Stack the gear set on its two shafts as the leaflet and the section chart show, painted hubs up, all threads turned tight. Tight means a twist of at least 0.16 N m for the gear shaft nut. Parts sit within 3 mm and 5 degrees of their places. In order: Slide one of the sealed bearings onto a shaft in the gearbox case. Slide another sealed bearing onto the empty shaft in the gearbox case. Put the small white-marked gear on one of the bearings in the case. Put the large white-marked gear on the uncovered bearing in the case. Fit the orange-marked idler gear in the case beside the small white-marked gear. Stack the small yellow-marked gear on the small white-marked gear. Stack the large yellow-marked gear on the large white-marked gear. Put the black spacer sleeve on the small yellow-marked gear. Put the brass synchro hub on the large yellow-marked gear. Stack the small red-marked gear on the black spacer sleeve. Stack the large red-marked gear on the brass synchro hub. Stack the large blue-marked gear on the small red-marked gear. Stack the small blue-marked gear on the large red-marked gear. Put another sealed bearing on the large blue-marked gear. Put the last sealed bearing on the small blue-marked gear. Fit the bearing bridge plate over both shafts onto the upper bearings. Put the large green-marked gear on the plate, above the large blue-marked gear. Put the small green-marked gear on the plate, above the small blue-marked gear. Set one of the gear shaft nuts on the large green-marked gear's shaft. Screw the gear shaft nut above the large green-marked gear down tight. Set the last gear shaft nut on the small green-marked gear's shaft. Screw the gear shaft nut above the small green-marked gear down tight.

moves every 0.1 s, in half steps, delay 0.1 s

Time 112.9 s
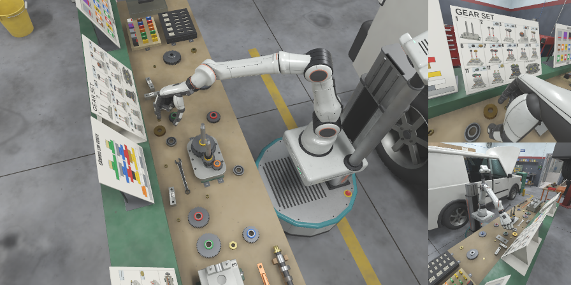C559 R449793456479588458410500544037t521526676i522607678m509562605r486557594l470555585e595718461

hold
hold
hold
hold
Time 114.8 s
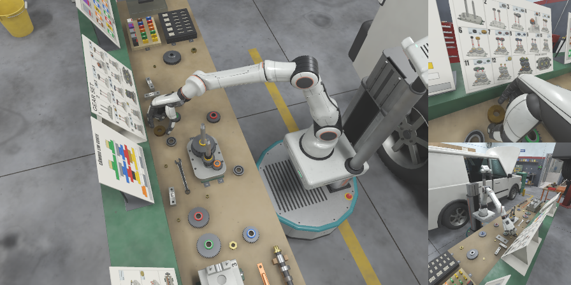C559 R440807454480588458410500544037t521526676i522607678m509562605r486557594l470555585e584723459

R500508500
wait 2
Rt499504500i499497500
Rt500509500i500491500
Rt500513500i500488500
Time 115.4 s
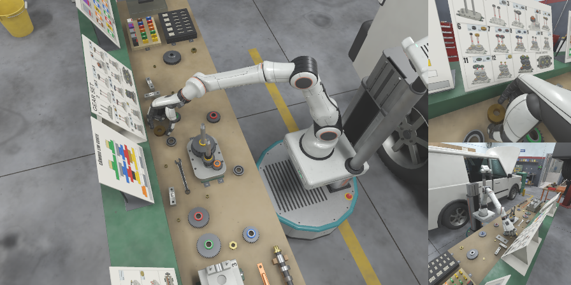C559 R439808454480588458410500544038t522525676i522606678m509562605r486557594l470555585e583724459

Rt499512500i500488500
Rt499499500i500498500
Rt500505499i501493498m500500499r500500498l500500499
Rt500512497i502486496m500499495r500500496l501500496
Rt500518496i502482495r500500496
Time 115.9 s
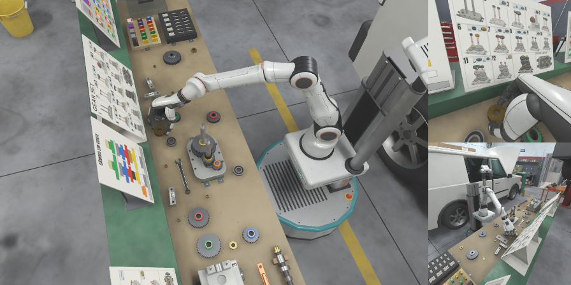C559 R439808454479588458410500544028t522531677i522599679m509562605r486557594l470555584e583724459

Rm500500495r500500496l501501496
Rt500518496i502482496m500500495r500500496l501501496
R503498500r500500496
R504484499m500500496r500501496l500501497
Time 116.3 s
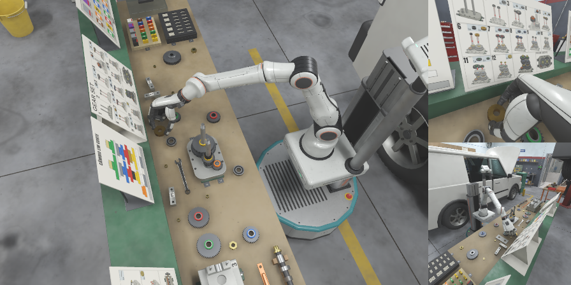C559 R439808454480588458410500544026t523532676i522597678m509562599r486557588l470556579e583724459

R507468499m500500496r500501496l500501497
R518444501
R533430500m500500496r500501496l500501497
R551420493500502500500
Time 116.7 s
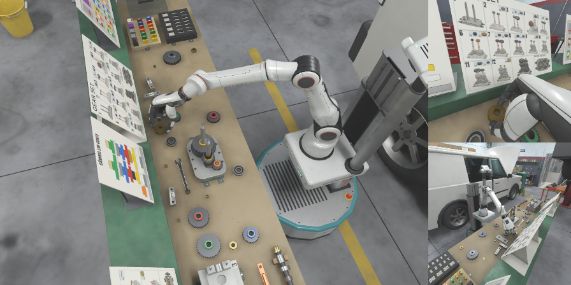C559 R441803454479588458410500544026t521533676i522598678m509561593r486557584l470557575e586722459

R564420485t502518496m500501497r499502497l500501498
R568418480
R570420478m500502498r499502499l500501499
R570422476500500497500
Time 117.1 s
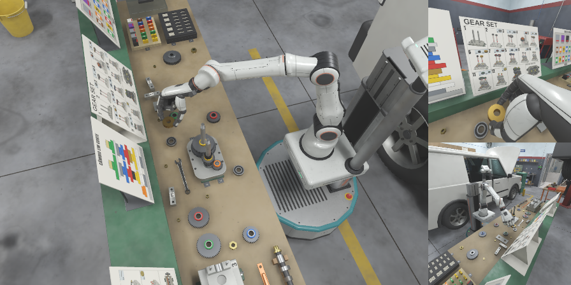C559 R454785451478588458411499545026t521533676i522598678m509562590r486559580l469559573e602716457

R569422474500502497500r500502499
R569420474
R570420473
R571420467499500498500
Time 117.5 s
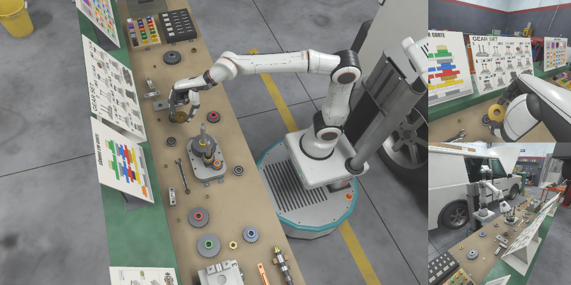C559 R468769446477588459412499547027t521533676i522598678m509564589r486561580l469559572e618712455

R567426465
R563432458
R556442451500500497500
R542464447
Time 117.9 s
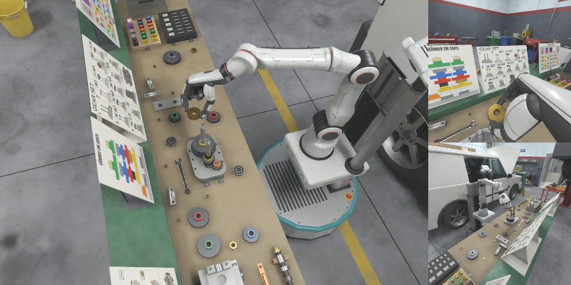C559 R483753438476588459412499548027t521533676i522598678m509564589r486561579l469559572e632712454

R529486449t503518497
R516504465
R508512484
R502508493
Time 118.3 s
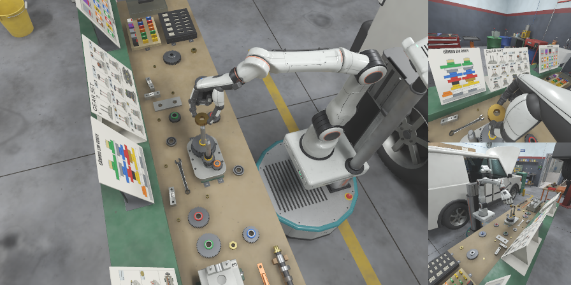C559 R489749428477588459412499548027t522533677i522598678m509564589r486561579l469559572e637712455

R502500499
hold
hold
hold
hold
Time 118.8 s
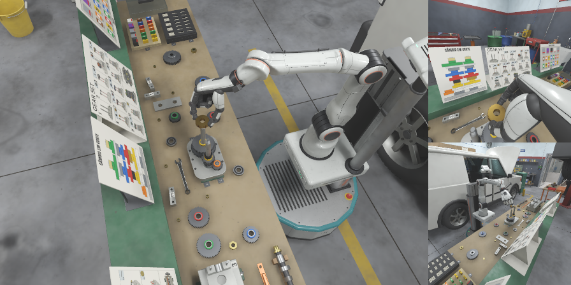C559 R490750427477588459412500548027t522533677i522598678m509564589r486561579l469559572e637712455

hold
hold
R500498503
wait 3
R502504503
R502512503
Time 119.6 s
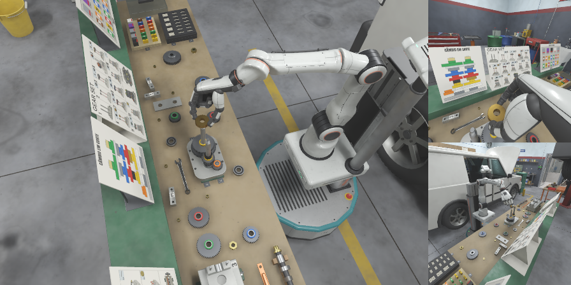C559 R489750427477588459412500548027t522533677i522598678m509564589r486561579l469559572e637712455

R502516503
R503516500
R501518502
R501522502
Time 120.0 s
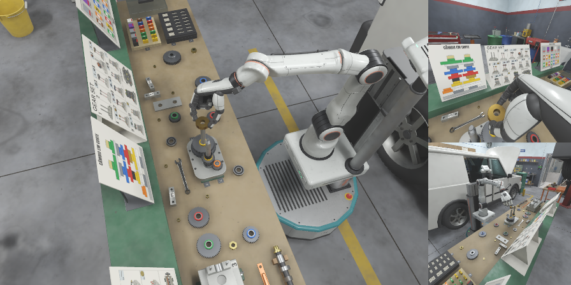C559 R490754427477588459412500548027t522533677i522598678m509564589r486561579l469559572e637712455

R501522502
R503520500
R503530500
R501542502
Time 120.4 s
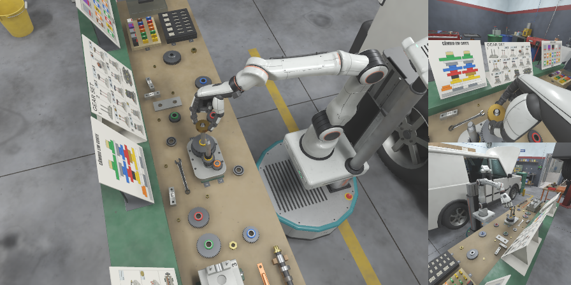C559 R490759427477588459412500548027t522533677i522598678m509564589r486561579l469559572e638712456

R500560500
R501570502
R501570502
R501560502
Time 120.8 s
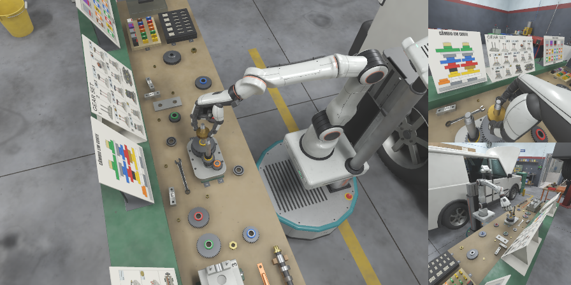C559 R490772427478588459412500547027t522533677i521598678m509564589r486561579l469559572e638712456

R501548502
R501536502
R501524502
R501514502t502514497i502486497
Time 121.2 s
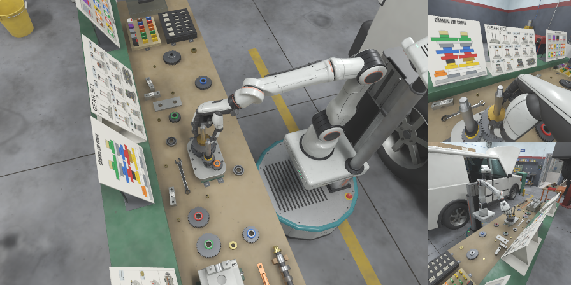C559 R490784427477588459412500548027t522533677i521598678m509564589r486561579l469559572e637712455

Rt500505499i500495499
R501502502t500499500i500501500
Rt499499500i500501500
Rt499498500i500502500
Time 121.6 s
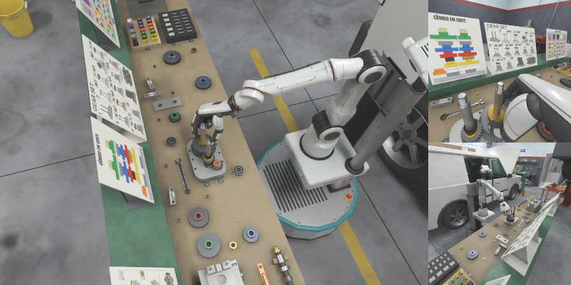C559 R490785427477588459412500548028t523532677i521599678m509564589r486561579l469559572e636712455

Rt499498500i500502500
Rt500495500i500506500m500499503r500499502l500499502
Rt500495500i500506500m500499508
Rt500497500m500497510r500497508l501497507
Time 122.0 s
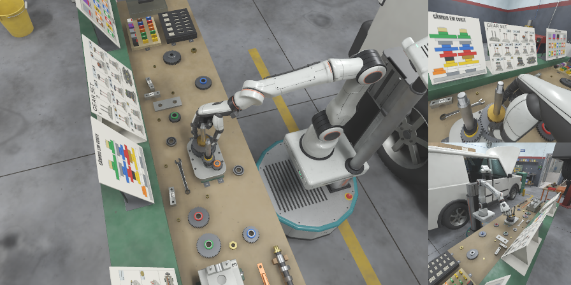C559 R490786427477588459412500548035t522528677i521604678m509563590r486560581l468559573e636712455

Rm500498510r500498506l501499504
Rm500500508l501498508
Rm500501506r500500503l501499506
Rr500500503
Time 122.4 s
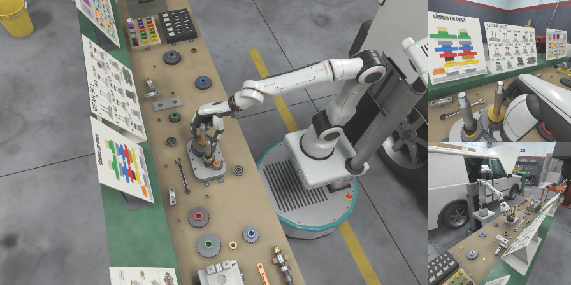C559 R490786427477588459412500548037t522526677i521607678m509561603r486558587l469556581e636712455

Rt499501500r500500503
Rr500500503l501500501
R501496502r500500503
R504482505
R507464512500502500500r500499502
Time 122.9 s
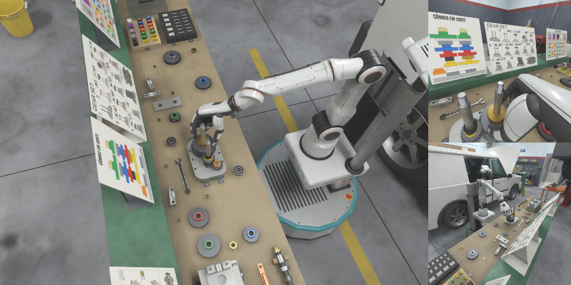C559 R490786427477588459412500548037t521526677i521607678m509562605r486558592l470556584e636712455

R517452528500512500500
R526452543500524500500
R530470555500530500500
R533494561502534499500t500498500i500502500
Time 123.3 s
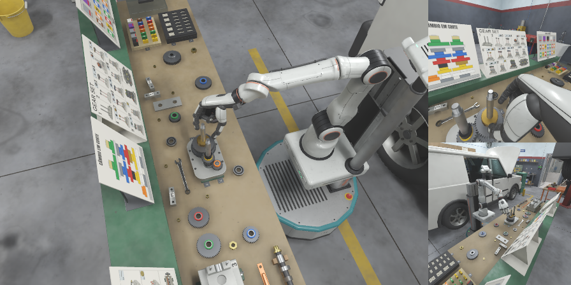C559 R493776433473588461417500556036t521527677i521607678m509562605r486557594l470556584e643713456

R531514559500536497500t500492500i500507500
R528522555502536499500i500507500
R525528551502538499500
R525530551502538499500
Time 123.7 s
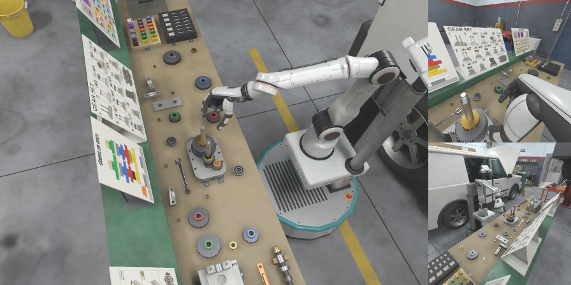C559 R499778446464588468434500575045t521521677i521613678m509562605r486557594l470556584e650714457

R525536554503536498500
R525538554503534498500
R522540551502530499500
R520540545502524499500
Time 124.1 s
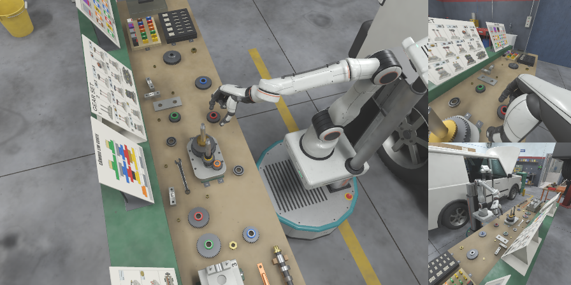C559 R505785458457588479457501590048t521519677i521614678m509562605r486557594l470556584e652715458

R513536533502514499500
R506528518
R503514508
hold
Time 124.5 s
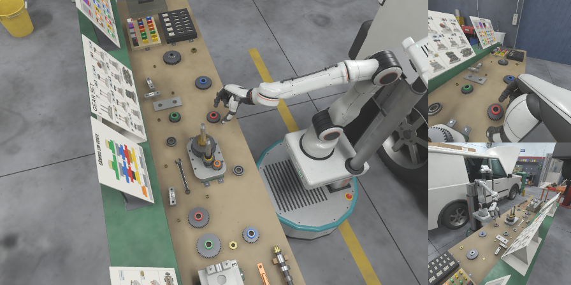C559 R508792465455588484468500595048t521519677i521614678m509562605r486557594l470556584e652715457

hold
hold
R500500500
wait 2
R490510510t500501500i500499500
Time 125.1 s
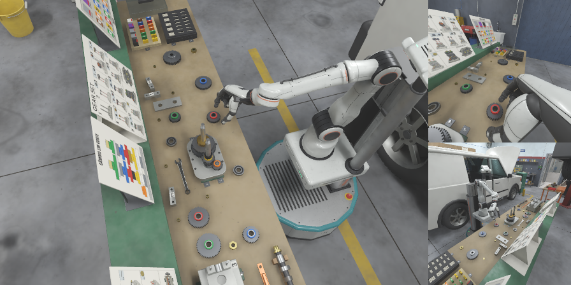C559 R508793466455588485468500595048t521519677i521614678m509562605r486557594l470556584e652715457

R480522520
R474538528
R474548528
R482552522
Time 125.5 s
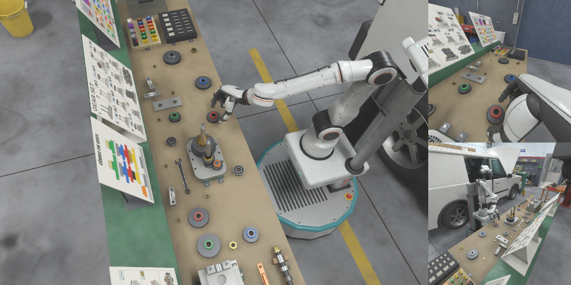C559 R504799470456588484467501595047t521520677i521613678m509562605r486557594l470556584e647713455

R490546513
R497534505
R500522503
R501510502
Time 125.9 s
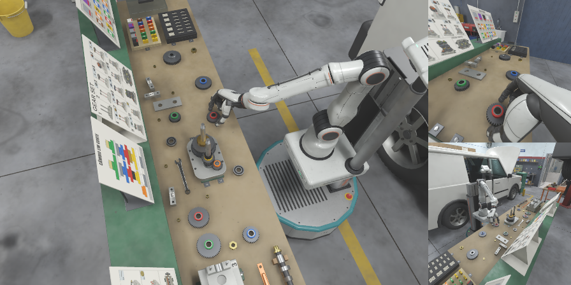C559 R501808473456588484467500595046t521520677i521613678m509562605r486557594l470556584e640712454

Rt500501500
Ri500499500
hold
Rt500503500i500497500
Rt500508500i500492500
Rt500512500i500488500
Rt499512500i500487500
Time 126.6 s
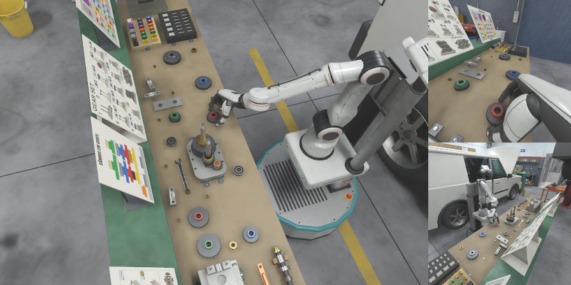C559 R501808473455588484467500595044t522521677i522611678m509562605r486557594l470556584e640712454

Rt499510500i500498500
Rt499504499i500492498m500500499r500500499l500500499
Rt500512497i502485496m500500496r500500496l500500496
Rt500518496i502477495m500499495l501500496
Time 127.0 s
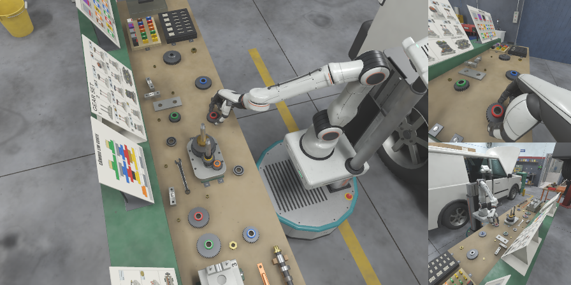C559 R501808473455588484468500595034t523528677i521605678m509562605r486557593l470556584e640712454

Ri502480496m500500495r500500496l501501496
R500502500t500520496i502479496m500500495r500500496l501501496
R500500500m500500496r500500496
R502488499t500521496m500500496r500501496l500501497
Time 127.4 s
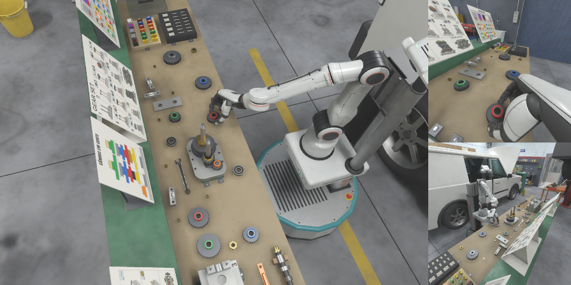C559 R501808473455588484468500595033t523528676i521603678m509562598r486557587l470557578e639712454

R505472496m500500496r500501496l500501497
R514452486500502500500
R525438470500504500500m500500496r499501496l500501497
R525434447500510500500
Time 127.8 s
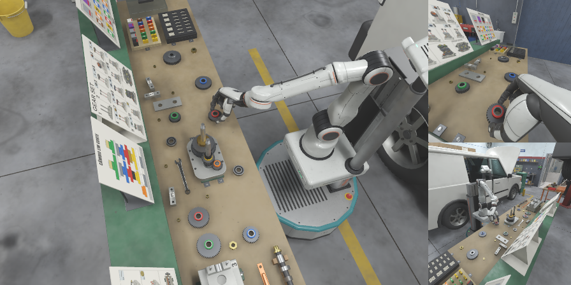C559 R503801471455588485469500595033t521528676i521603678m509562593r486557583l470558575e643713455

R520432431500514500500t503520496m500501497r499502498l500501498
R515430422499518498500
R513430419498522497500m500502498r500502499l500501499
R508432420499524498500
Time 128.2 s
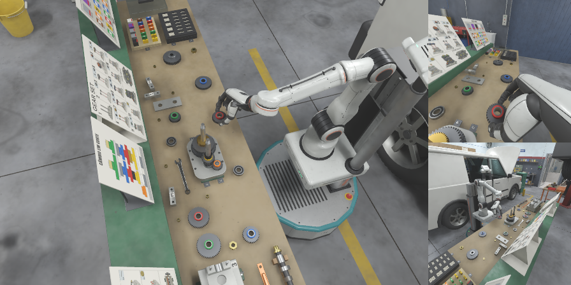C559 R508786456453588492482499598033t521528676i521603678m509563590r486559580l469559573e646714459

R507430418499524498500r500502499
R507434421498524497500
R505432419499526498500
R501432420499526498500
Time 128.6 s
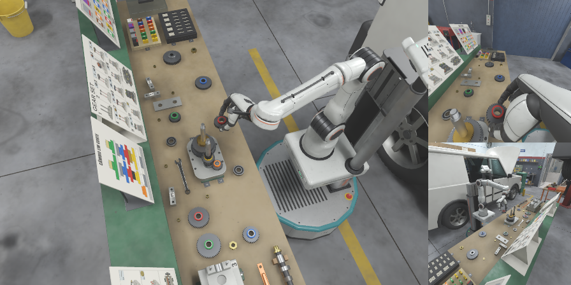C559 R509771439453588501502499600034t521528676i521603678m509564589r486561580l469560572e635712458

R497432418499526498500
R491432418499524498500
R484436421497522500500
R471446431497518500500
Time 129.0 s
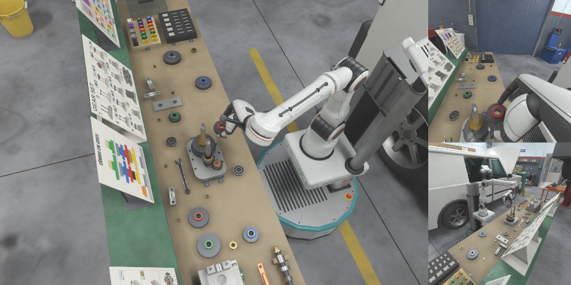C559 R508756422455588511521499598034t521528676i521603678m509564589r486561580l469560572e618712446

R457454439498514501500
R449470454498510501500
R451488470t504521496
R466500483
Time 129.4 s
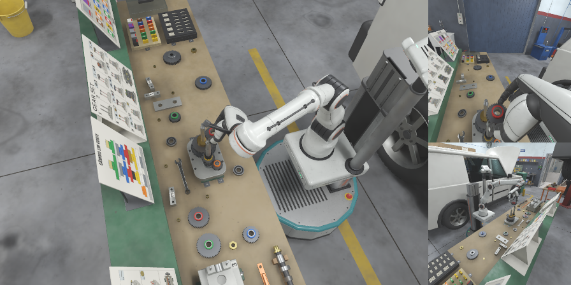C559 R499749410456589515532500595034t521528676i521603678m509564589r486561580l469560572e601719432

R484506492500500503500
R494504499
hold
hold
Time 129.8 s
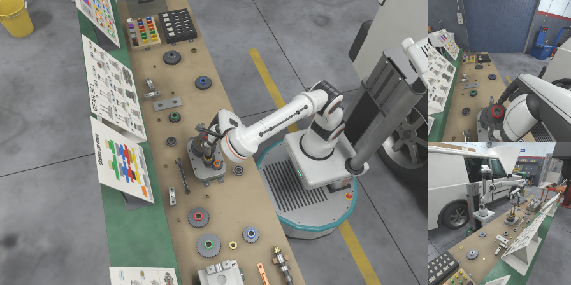C559 R495750408456588515532500595034t523528677i521603678m509564589r486561580l469560572e596722428

hold
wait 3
R502496503
R504496505
hold
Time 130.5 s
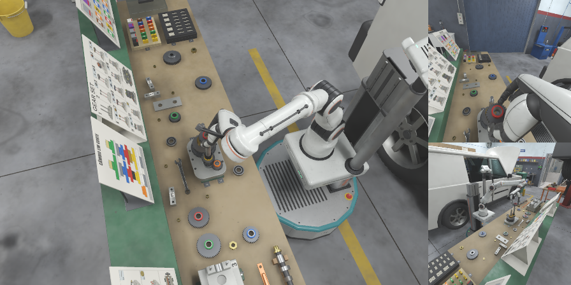C559 R495750408456588515532500595034t523528677i521603678m509564589r486561580l469560572e596722428

hold
hold
R504500505
R506504508
R506506508
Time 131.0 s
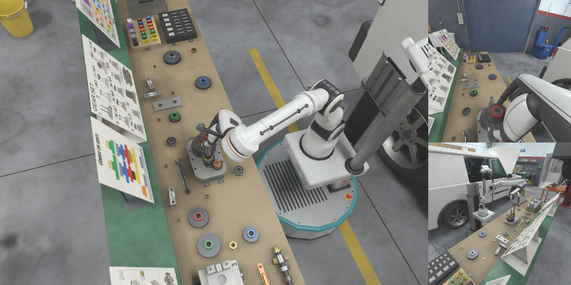C559 R495751409456588515532500595034t523528677i521603678m509564589r486561580l469560572e596721428

R504508505
R501512502
R501514502
R504518502
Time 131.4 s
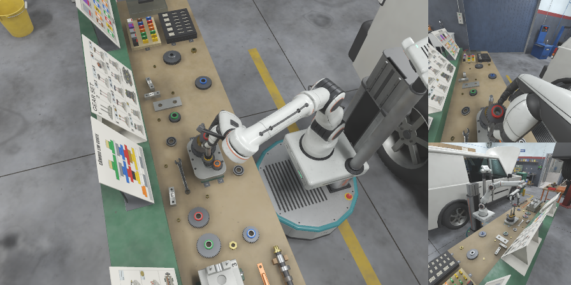C559 R496754409455588515532500595034t523528677i521603678m509564589r486561580l469560572e597721429

R504520502
R502518503
R502516503
R502524503
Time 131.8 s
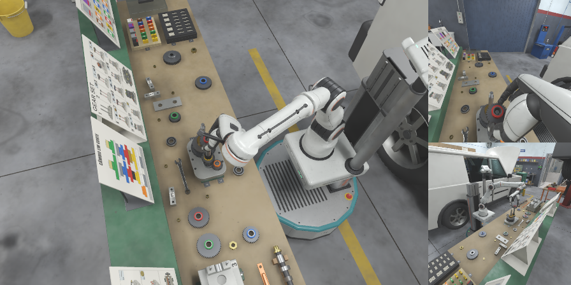C559 R496759409455588515532500595034t523528677i521603678m509564589r486561580l469560572e598720430

R502540503t499521496i502481496
R502554503
R504560505
R504556505
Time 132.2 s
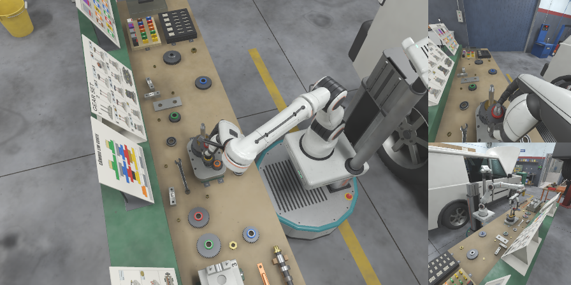C559 R496769409455588515532500595034t523528677i521603678m509564589r486561580l469560572e599720431

R504548505
R504538505
R504530505
R504518505
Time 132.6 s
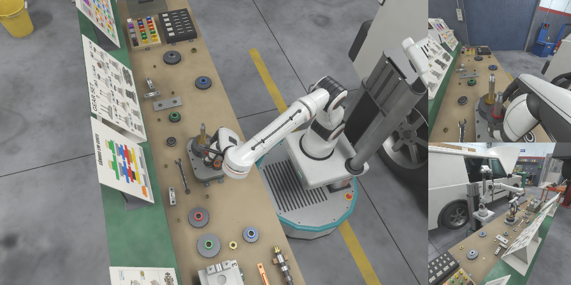C559 R496779409455588515532500595034t522527677i521602678m509564589r486561580l469560572e599720431

R502512503t501516497i502486497
Rt500505499i500495499
Rt500499500i500501500
Rt500499500
Rt500499500i500502500
